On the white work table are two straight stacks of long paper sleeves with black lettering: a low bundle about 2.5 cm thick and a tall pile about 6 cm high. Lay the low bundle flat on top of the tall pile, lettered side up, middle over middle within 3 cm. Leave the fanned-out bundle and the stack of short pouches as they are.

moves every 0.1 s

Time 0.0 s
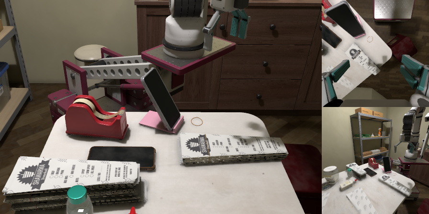C533 R543582452500600500570500572120e527485531

R499498501
R500503490500496501500
R501511473501490503500
R501521463502485504500
R501527462502484505500
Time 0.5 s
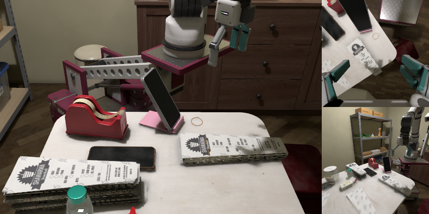C533 R544589440496600502557501582120e528488519

R501532464502482505500
R501535469502482505500
R500539474501482505500
R501543478501482505500
R501543482502482505500
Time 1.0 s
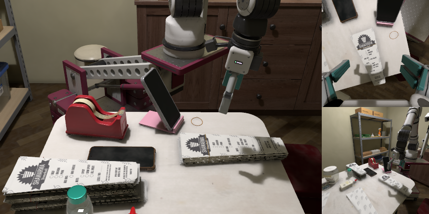C533 R544611425485599503527501596120e532501496

R500544485502483505500
R499542489501485504500
R500536492500489503500
R500523495500494501500
R500509499
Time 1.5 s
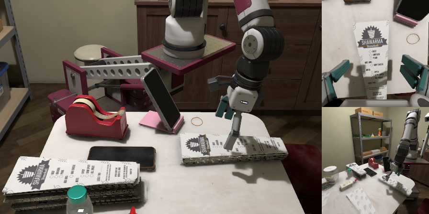C533 R544630420480598502507499600120e536513483

R499499501499500500500
hold
hold
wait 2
R499497501
hold
